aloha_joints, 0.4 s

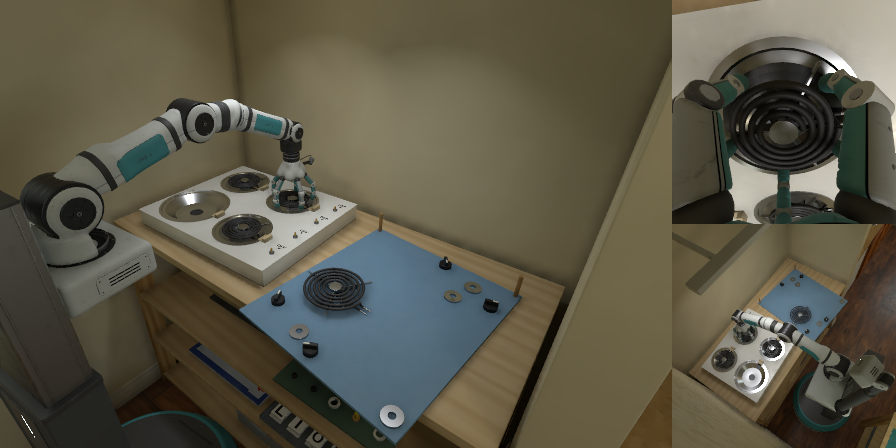R joints 2 68 46 1 67 152, 788 -26 77, -1 1 -100, -90 -43 0, 129, tips 0 -74 147, 69 -23 146, 42 58 147, -43 57 147, -69 -23 146. Torso joints 773. Base. Camera -267 -853 761, 74 44 -51, 53 -85 2
[0.039, 1.185, 0.796, 0.010, 1.166, 2.649, 0.81, 0.000, -0.074, 0.147, 0.069, -0.023, 0.146, 0.042, 0.058, 0.147, -0.043, 0.057, 0.147, -0.069, -0.023, 0.146, 0.773, 0.000, 0.000, 0.000]

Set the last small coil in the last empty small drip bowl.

[0.038, 1.187, 0.796, 0.004, 1.162, 2.653, 0.72, 0.000, -0.056, 0.148, 0.042, -0.015, 0.146, 0.026, 0.036, 0.147, -0.028, 0.034, 0.147, -0.042, -0.015, 0.146, 0.773, 0.000, 0.000, 0.000]
